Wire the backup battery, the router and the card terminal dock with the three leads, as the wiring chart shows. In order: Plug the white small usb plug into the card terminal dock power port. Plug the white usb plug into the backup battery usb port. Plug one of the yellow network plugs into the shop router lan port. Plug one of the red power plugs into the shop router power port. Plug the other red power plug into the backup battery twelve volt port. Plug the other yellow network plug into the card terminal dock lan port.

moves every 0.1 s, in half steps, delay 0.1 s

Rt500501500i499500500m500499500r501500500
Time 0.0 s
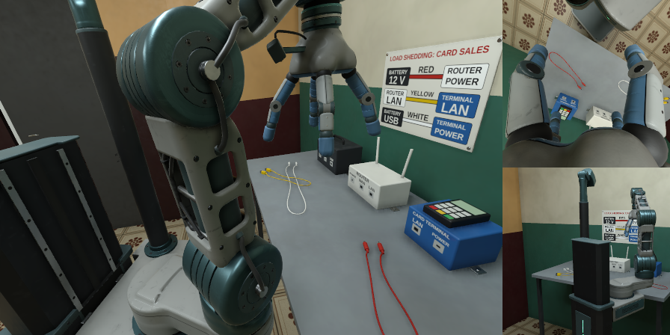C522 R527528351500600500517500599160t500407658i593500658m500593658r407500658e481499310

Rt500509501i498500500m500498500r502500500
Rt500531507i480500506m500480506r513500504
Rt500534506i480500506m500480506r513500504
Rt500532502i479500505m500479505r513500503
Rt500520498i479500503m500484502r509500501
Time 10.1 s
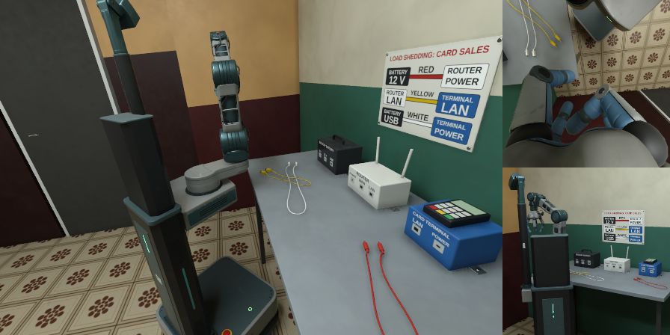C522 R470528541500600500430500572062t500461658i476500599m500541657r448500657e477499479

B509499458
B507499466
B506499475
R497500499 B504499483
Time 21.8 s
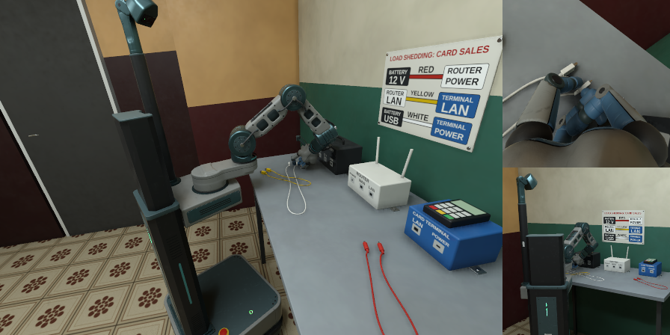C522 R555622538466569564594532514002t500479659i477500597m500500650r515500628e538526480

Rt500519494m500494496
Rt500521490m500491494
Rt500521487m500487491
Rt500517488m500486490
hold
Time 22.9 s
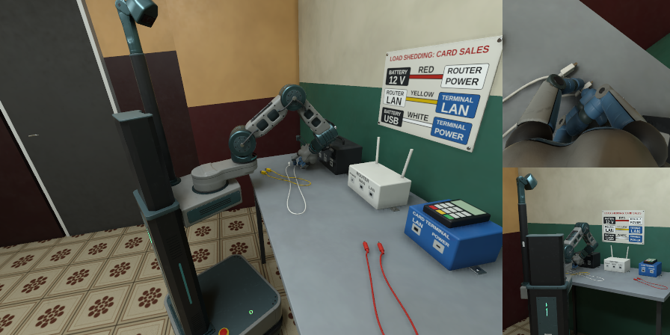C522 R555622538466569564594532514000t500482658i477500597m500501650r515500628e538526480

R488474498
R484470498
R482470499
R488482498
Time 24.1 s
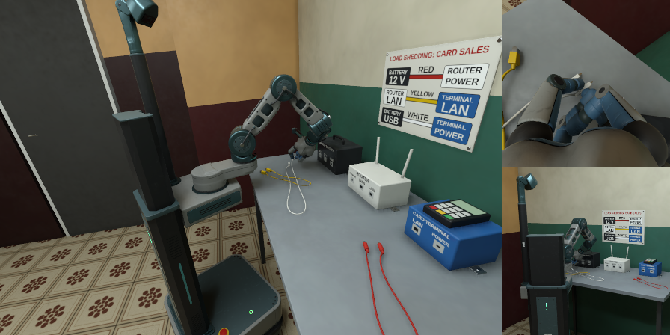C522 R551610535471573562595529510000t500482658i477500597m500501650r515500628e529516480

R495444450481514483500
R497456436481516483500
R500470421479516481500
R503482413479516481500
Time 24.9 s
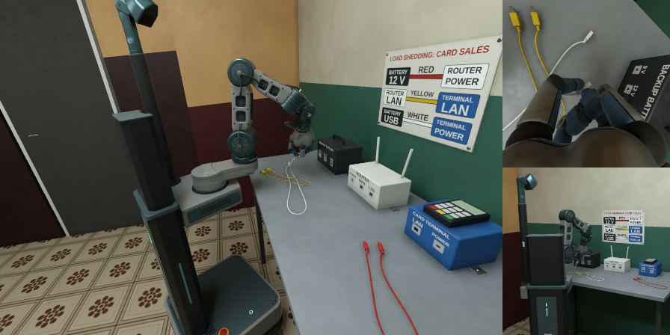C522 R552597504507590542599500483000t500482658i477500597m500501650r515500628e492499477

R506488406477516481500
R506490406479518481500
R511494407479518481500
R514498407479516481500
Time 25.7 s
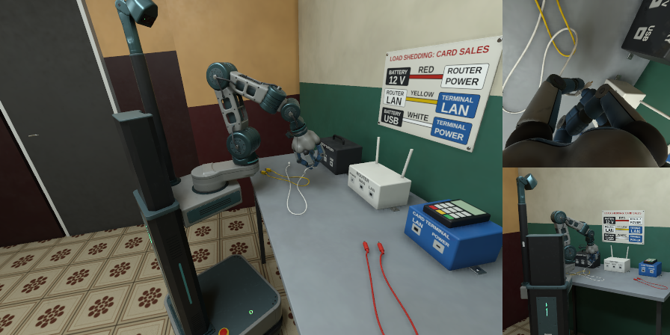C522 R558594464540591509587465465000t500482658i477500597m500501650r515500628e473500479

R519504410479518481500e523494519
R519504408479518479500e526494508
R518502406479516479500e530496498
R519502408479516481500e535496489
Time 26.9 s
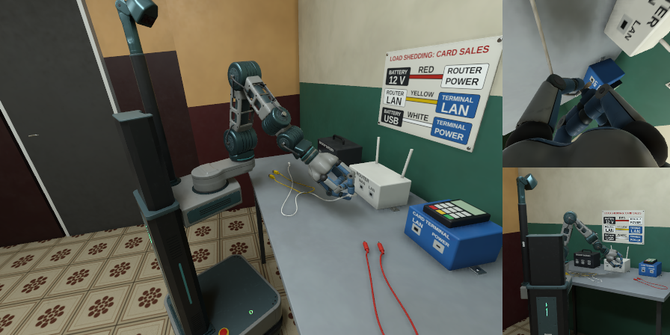C522 R570596405566563458552422465000t500482658i477500597m500501650r515500628e494502469

R525512423493506491500
R523512424493504493500
R521512422493506493500
R523514422493506493500
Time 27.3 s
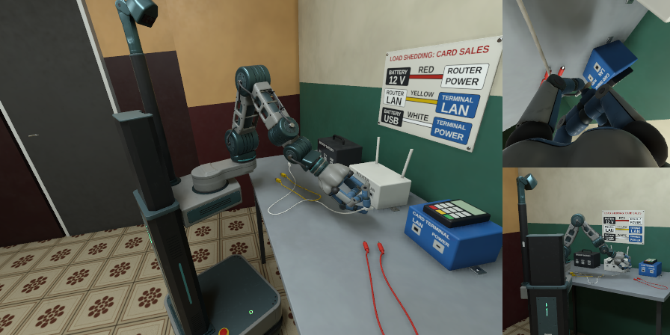C522 R575598389567556452546417467000t500482658i477500597m500501650r515500628e500506456

R523514424493506493500
R523512424493504491500
R523512424493506491500
R523514424493506493500
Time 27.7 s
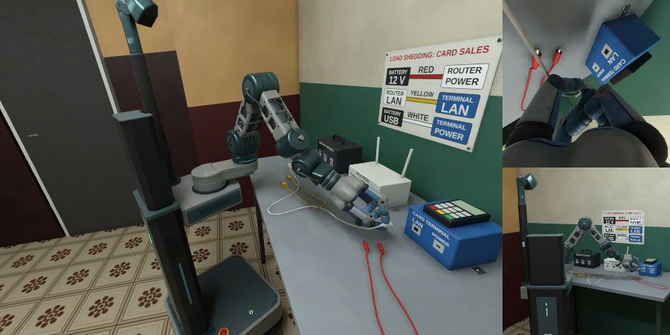C522 R580601372568550447540413470000t500482658i477500597m500501650r515500628e506513444

R521514424493506493500
R521512426493504493500
R519510437495504493500
R515508453497504494500
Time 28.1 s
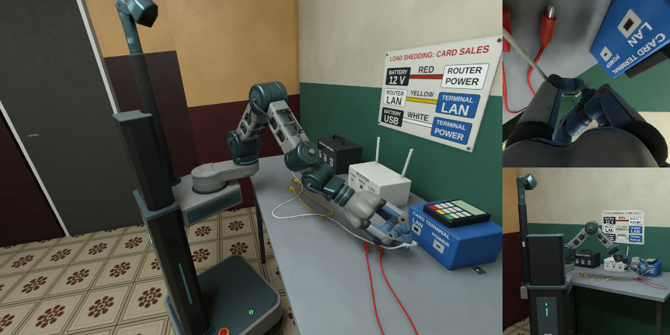C522 R584603356568544441535410473000t500482658i477500597m500501650r515500628e511520432

R509504476497502496500
hold
R500500500
R500500500
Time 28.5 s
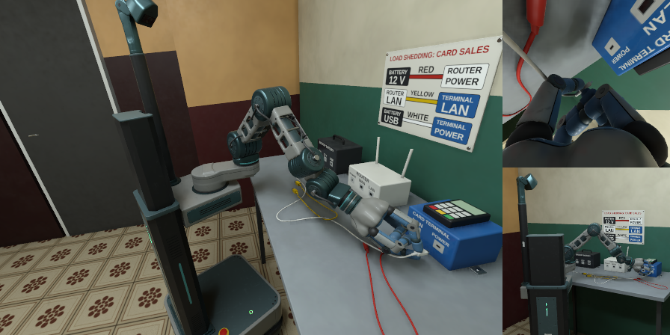C522 R586604351568542440533409474000t500482658i477500597m500501650r515500628e512523428

hold
hold
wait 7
R507504509
R517510518
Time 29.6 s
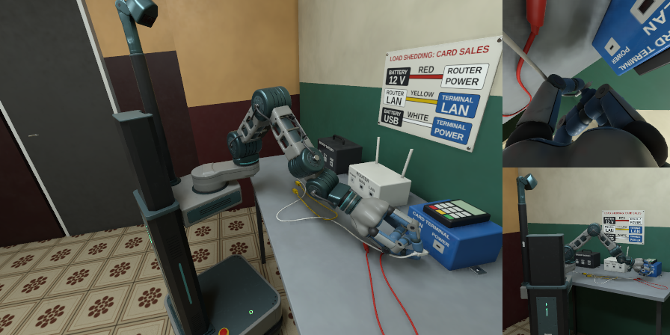C522 R586604351568542440533409474000t500482658i477500597m500501650r515500628e512524428

R527518530
R534524535
R539522533
R538518523500502500500
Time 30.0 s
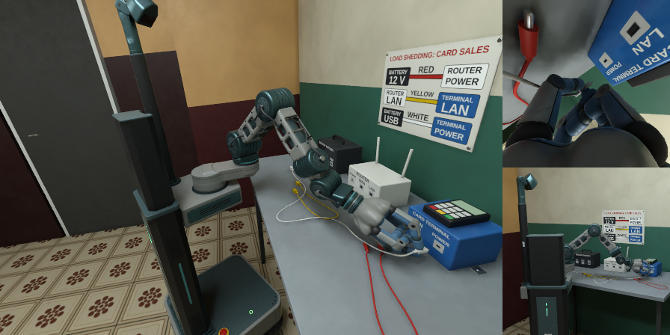C522 R591608356568542440533409474000t500482658i477500597m500501650r515500628e516525431

R532512511
R523506507
R512502502
hold
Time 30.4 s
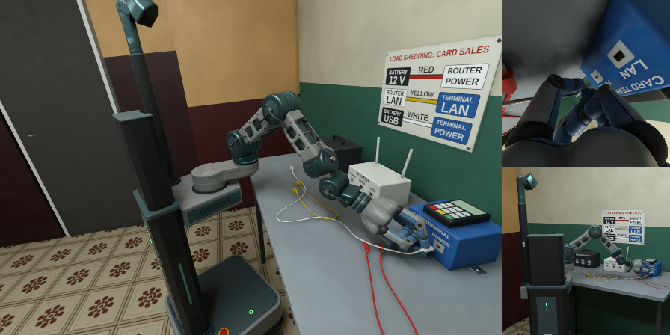C522 R597611360568542440533409473000t500482658i477500597m500501650r515500628e521528433

hold
hold
R505502505497498496500
R509504507495496495500
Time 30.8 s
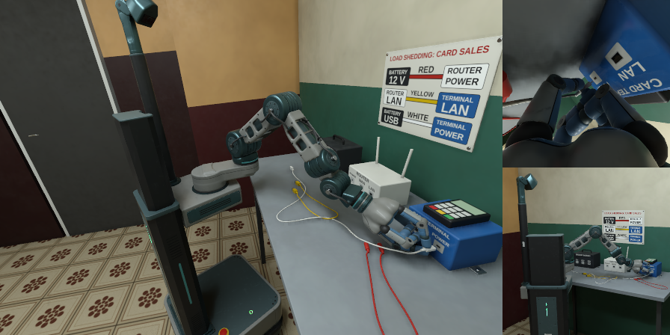C522 R598611360568542440533409473000t500482658i477500597m500501650r515500628e521529433

R509506507
R509502503
R506500501500500498500
R504500499
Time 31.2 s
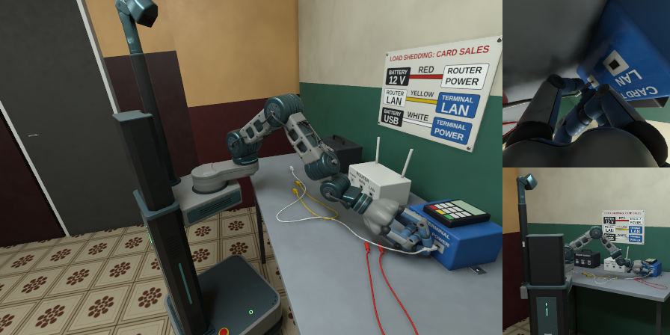C522 R600611361570539440531408476000t500482658i477500597m500501650r515500628e522530433

hold
R504500499
R504500497
hold
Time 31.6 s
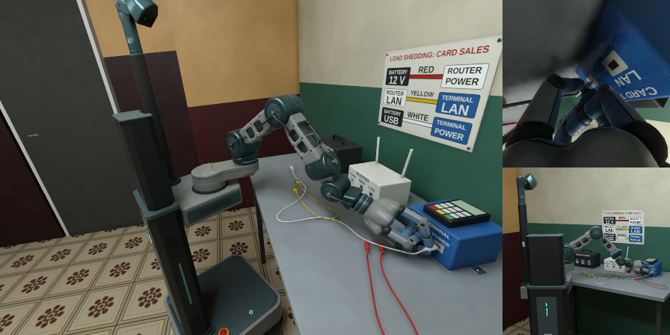C522 R600611361570538440530408476000t500482658i477500597m500501649r515500628e523531433

R506500499
hold
R506500499
R508500501
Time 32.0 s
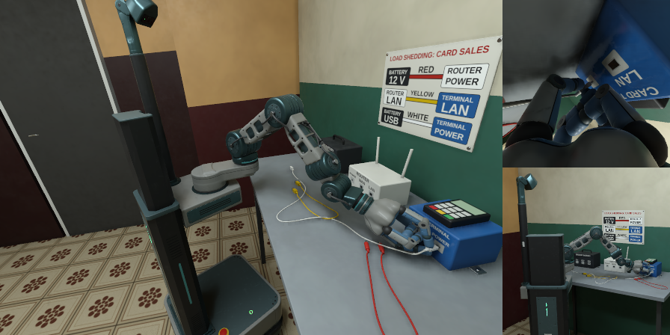C522 R600611360570539440530408476000t500482658i477500597m500501649r515500628e523531432

hold
R507500503
hold
R507500503
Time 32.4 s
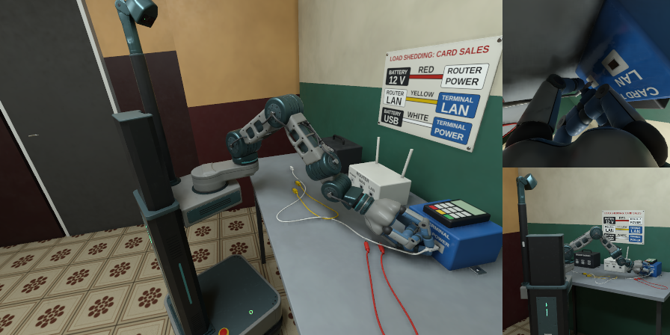C522 R600611360570539440530408476000t500482658i477500597m500501649r515500628e523531433

hold
hold
R508500501
hold
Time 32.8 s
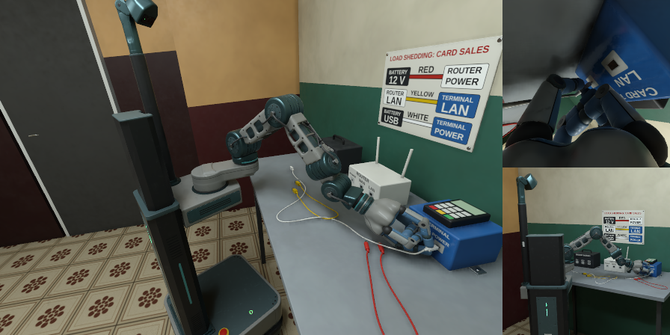C522 R600611360570539440530408476000t500482658i477500597m500501649r515500628e523531433

hold
R504500501
hold
R502500500
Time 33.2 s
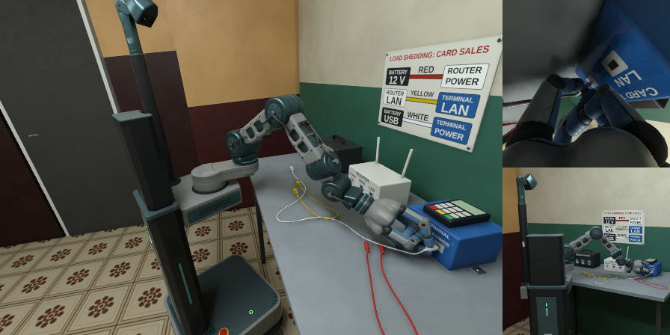C522 R600611360570539440530408476000t500482658i477500597m500501649r515500628e523531433

hold
R502500498
hold
R504500497
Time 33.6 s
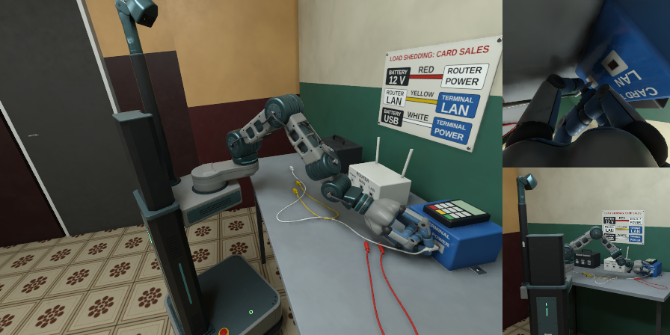C522 R600611360570539440530408476000t500482658i477500597m500501649r515500628e523531432

R504500497
hold
R506500499
R508500501
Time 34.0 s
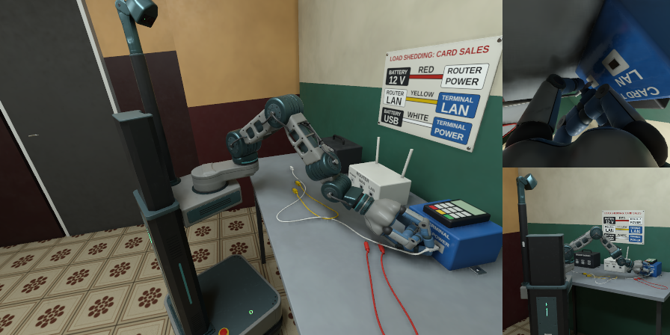C522 R600611360570539440530408476000t500482658i477500597m500501649r515500628e523531432

R508500503
hold
hold
R504500501
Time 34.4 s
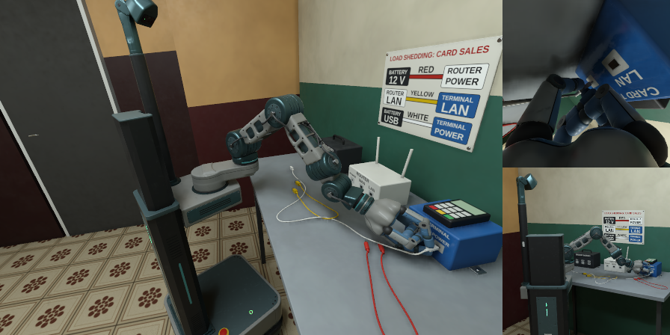C522 R600611360570539440530408476000t500482658i477500597m500501649r515500628e523531432

R502500502
R500500500
R498500500
R498500502
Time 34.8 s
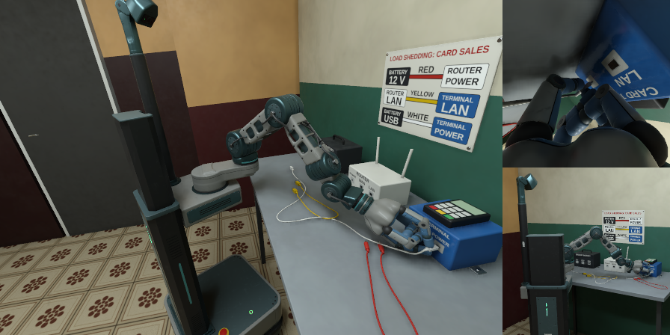C522 R600611360570539440530408476000t500482658i477500597m500501649r515500628e523531432

R500500502
R504500501
R506500501
R507500503
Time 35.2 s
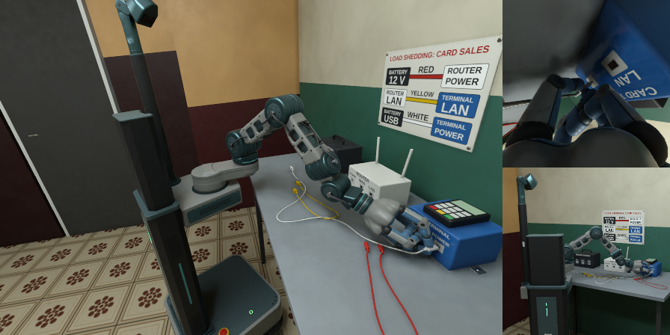C522 R600611361570539440530408476000t500482658i477500597m500501649r515500628e523531433

R509500503
hold
hold
R504500501
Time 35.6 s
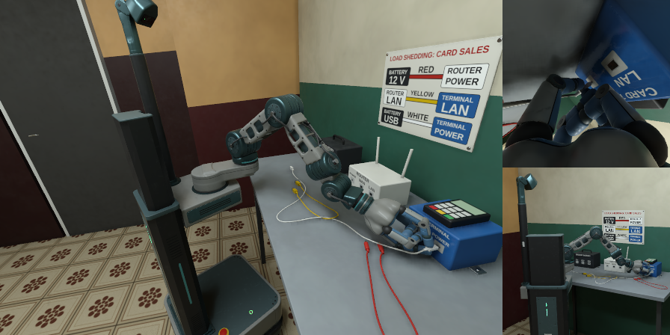C522 R600611361570539439530408476000t500482658i477500597m500501649r515500628e523531433

R500500502
R498500500
R494500499
R495500497504500501500
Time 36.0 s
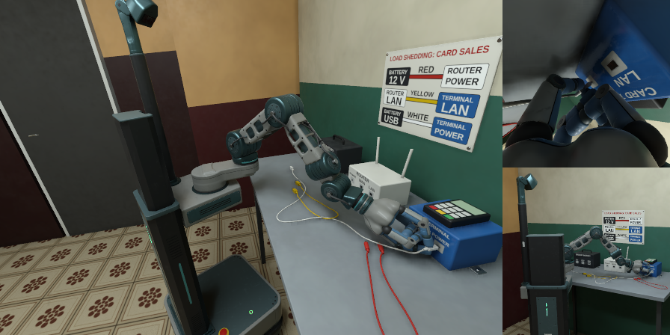C522 R600611361570538440530408476000t500482658i477500597m500501649r515500628e523530433

R497498496506500501500
R502498498506500501500
R502500500
hold
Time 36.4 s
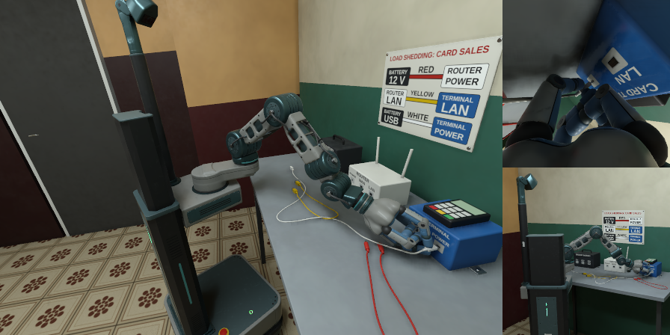C522 R600611360570541441531409473000t500482658i477500597m500501649r515500628e522530432

hold
R502500500
hold
R504500499
hold
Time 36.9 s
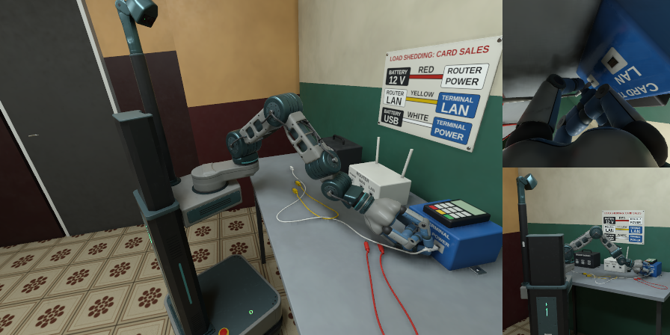C522 R600611360570541441531409473000t500482658i477500597m500501649r515500628e522530432

R504500499
R506500501
hold
R504500501
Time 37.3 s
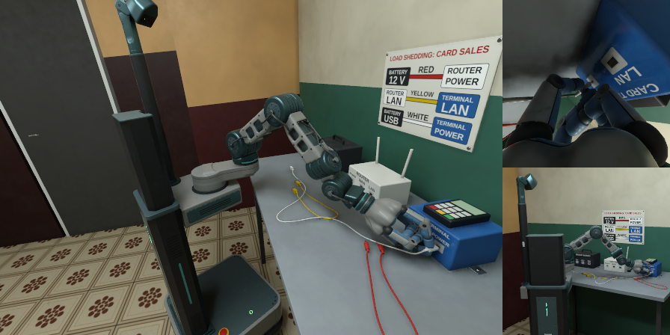C522 R600611360569541441531409473000t500482658i477500597m500501649r515500628e522530432

hold
hold
R500500500
R498500500
R496500501
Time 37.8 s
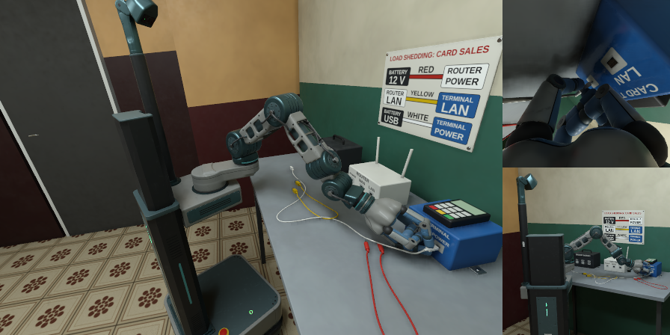C522 R600611360570541441531409473000t500482658i477500597m500501649r515500628e522530432

hold
hold
R502500500
R504500501
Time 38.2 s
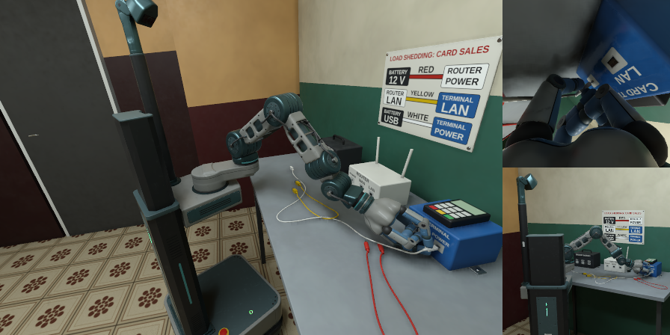C522 R600611360570541441531409473000t500482658i477500597m500501649r515500628e522529432

R506500501
R508500501
hold
R506500501
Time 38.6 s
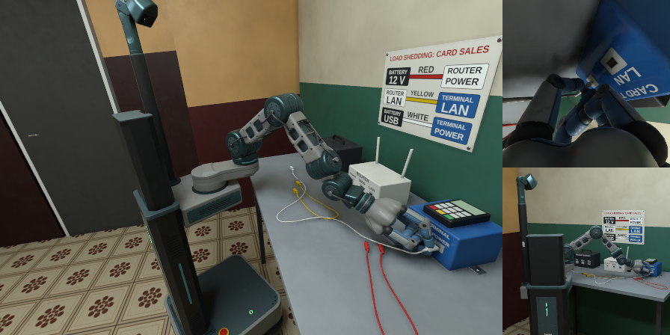C522 R600611360569541441531409473000t500482658i477500597m500501649r515500628e522530432

hold
hold
R500500502
R494500501
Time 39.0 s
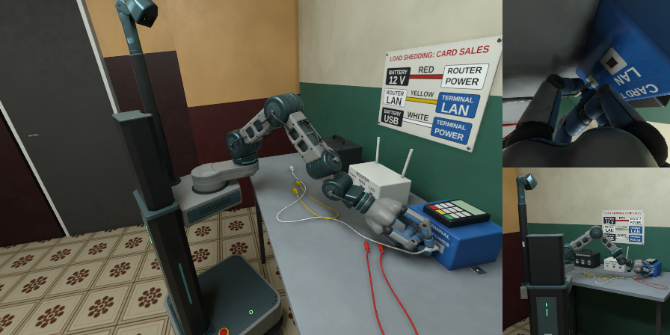C522 R600611360569541441531409473000t500482658i477500597m500501649r515500628e522530432

R492500499
R490500499
R494500499
hold
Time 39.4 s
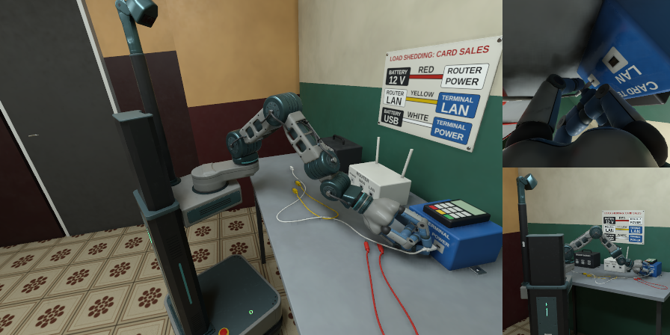C522 R599611361570541441531409473000t500482658i477500597m500501649r515500628e522529432

R502500498
R504500499
R504500501
R506500501
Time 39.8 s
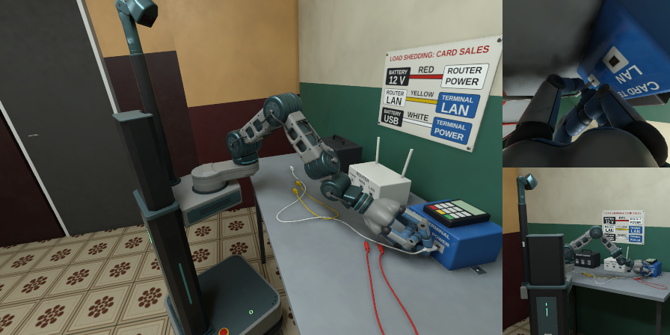C522 R599611360570541441531409473000t500482658i477500597m500501649r515500628e522529432

R506500501
R506500501
hold
R507500503
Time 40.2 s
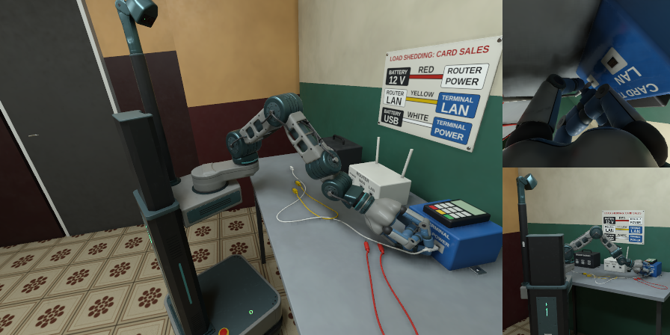C522 R600611360569541441531409473000t500482658i477500597m500501649r515500628e522530432

hold
R506500501
hold
hold
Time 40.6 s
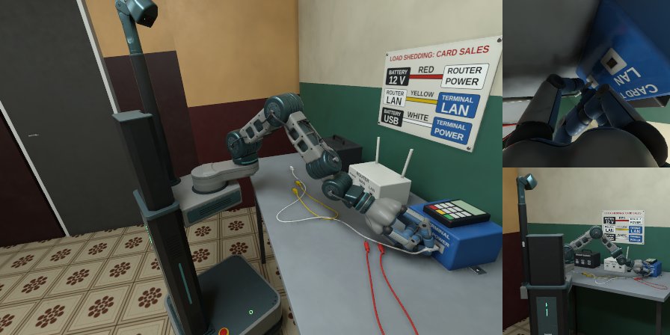C522 R600611360569541441531409473000t500482658i477500597m500501649r515500628e522530432

hold
hold
R504500501
R505500503
hold
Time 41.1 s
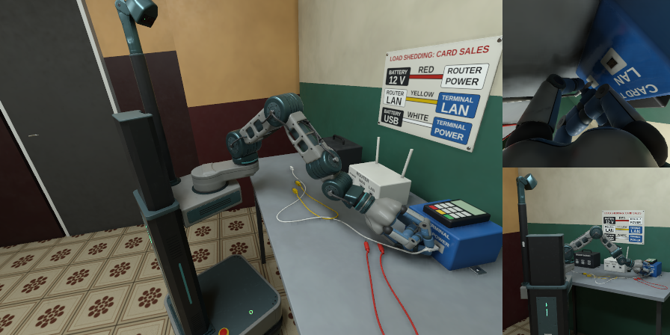C522 R600611360569541441531409473000t500482658i477500597m500501649r515500628e522530432

R505500503
R505500503
hold
hold
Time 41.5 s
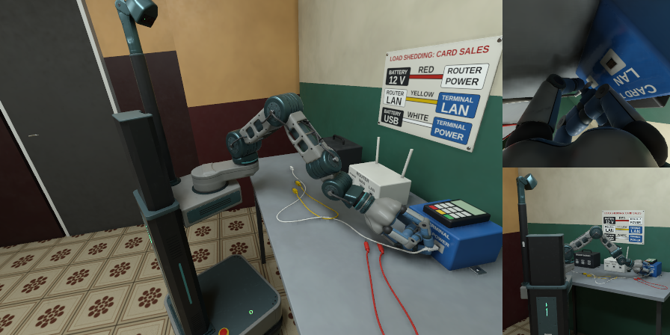C522 R600611361569541441531409473000t500482658i477500597m500501649r515500628e522530433

R500500500
R496500499
R491500497
R490500498
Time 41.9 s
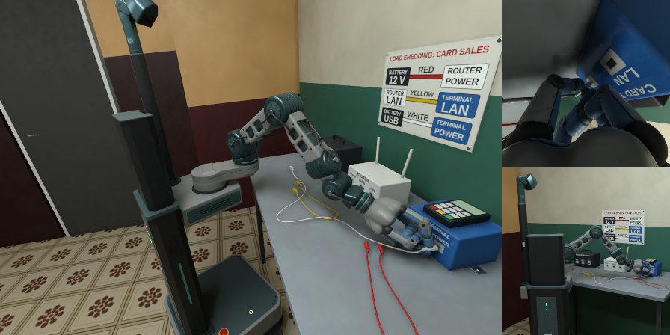C522 R600611361569541441531409473000t500482658i477500597m500501649r515500628e522529432

hold
hold
R502500502
R504500501
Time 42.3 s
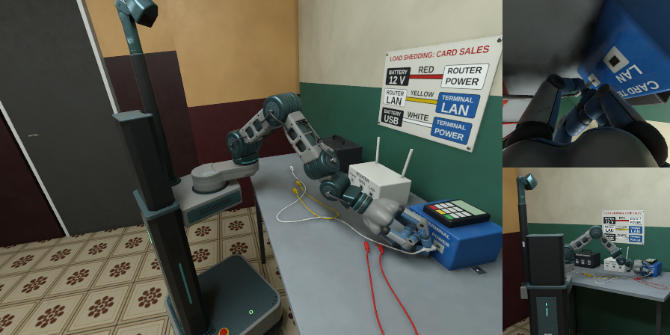C522 R599611360570541441531409473000t500482658i477500597m500501649r515500628e521529432

R506500501
R506500501
hold
R506500501
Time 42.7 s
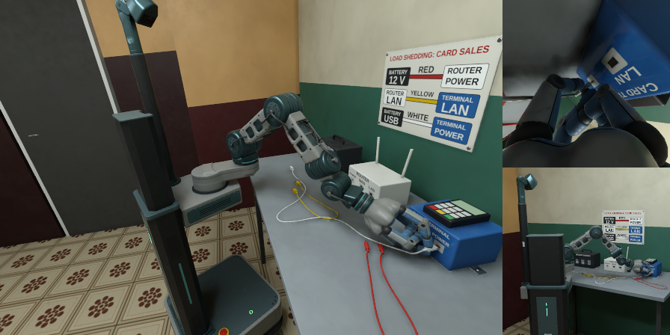C522 R600611360569541441531409473000t500482658i477500597m500501649r515500628e522529432

R506500501
R506500501
hold
hold
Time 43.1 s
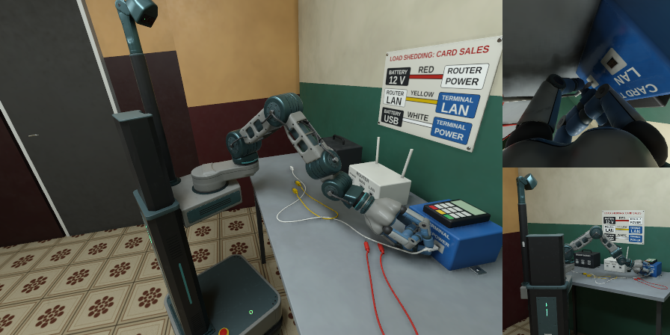C522 R600611360569541441531409473000t500482658i477500597m500501649r515500628e522530432

hold
R506500501
R509500503
R509500503
R510500502
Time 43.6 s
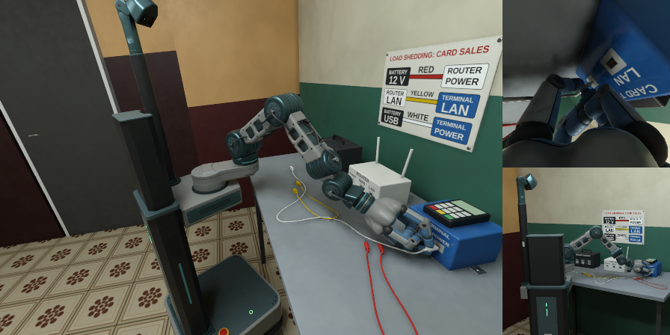C522 R600611360569541441531409472000t500482658i477500597m500501649r515500628e522530432

hold
R509500503
hold
hold
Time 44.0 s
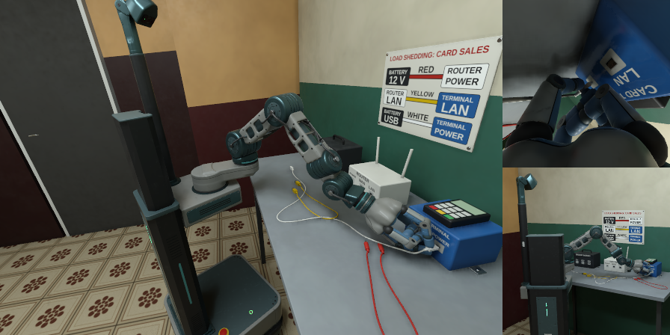C522 R601611360569541441531409472000t500482658i477500597m500501649r515500628e523530433

Rt500507499m500495499
Rt500511498m500493498
Rt500515496m500491497
Rt500521492m500490495
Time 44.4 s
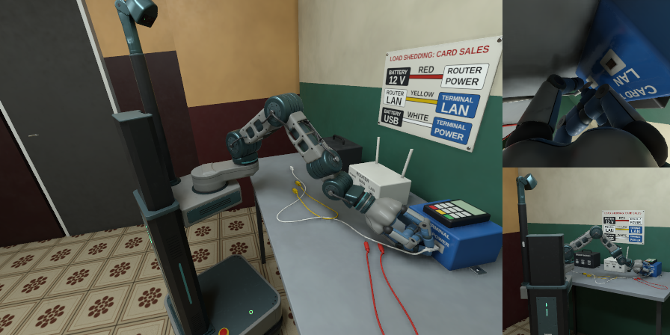C522 R601611361569542441531409472000t500481660i477500597m500500650r515500628e523530433

Rt500525488m500488493
Rt500527484m500487491
hold
hold
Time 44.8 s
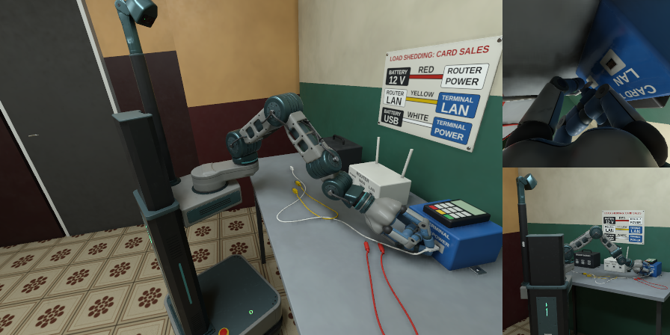C522 R600611361569542441531409472000t500483661i477500597m500501651r515500628e523530433

Rt500505495m500495495
Rt500507493m500492493
Rt500508492m500489491
Rt500515489m500488491
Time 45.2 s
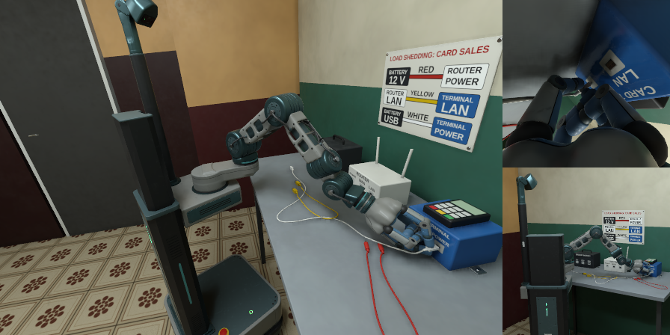C522 R601611361569542441531409473000t500481659i477500597m500500649r515500628e523530433

Rt500520489m500488492
Rt500523490m500489495
R507502503
R508502503
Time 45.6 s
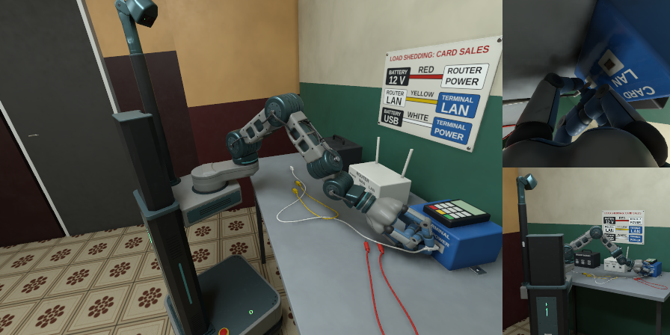C522 R601611361569541441531409473000t500481657i477500597m500500648r515500628e523530433

hold
R512502502
hold
hold
R514500502
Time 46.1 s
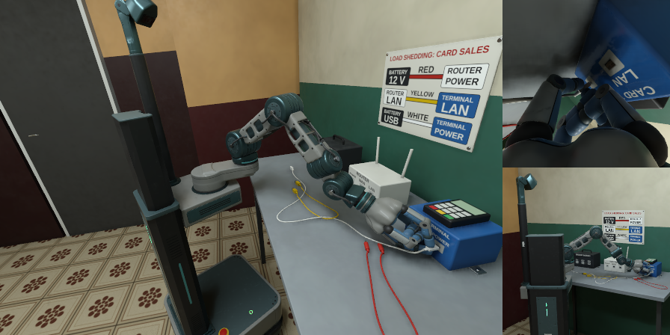C522 R601611361569541441531409473000t500482659i477500597m500500650r515500628e523530433

R516500502
R519500503
R521500503
hold
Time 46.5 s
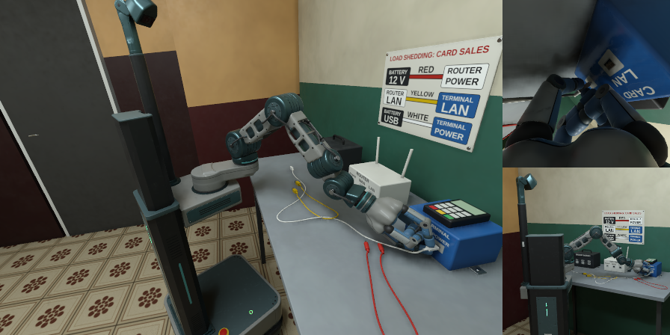C522 R601611361569542441531409472000t500482659i477500597m500500649r515500628e523530433

Rt500506499m500498499
Rt500510497m500496498
Rt500515495m500495497
Rt500520491m500493496
